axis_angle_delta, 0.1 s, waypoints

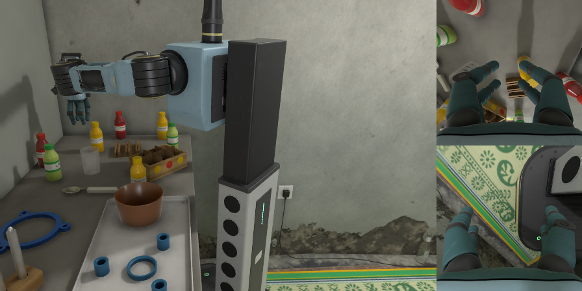R -9 -257 431, -25 0 -97, 0 100 0, 112, tips 19 -66 131, 19 66 131, -19 66 131, -19 -66 131. L 595 116 961, 0 0 -100, 63 -78 0, 31, tips 19 23 131, 19 -24 131, -19 -23 131, -19 24 131. Base. Camera -521 812 1359, 51 -77 -38, -83 -56 3

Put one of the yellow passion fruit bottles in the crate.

right position: 0.0 0.0 0.0; rotation: 1.00 0.08 -0.05 0.1; thumb: 0.0 0.0 0.0; index: 0.0 0.0 0.0; middle: 0.0 0.0 0.0; ring: 0.0 0.0 0.0
left position: 0.4 -4.9 0.0; rotation: 0.47 -0.74 -0.47 0.1; gripper: 3.1; thumb: 0.0 0.0 0.0; index: 0.0 0.0 0.0; middle: 0.0 0.0 0.0; ring: 0.0 0.0 -0.1
base: 0.0 0.0 0.0
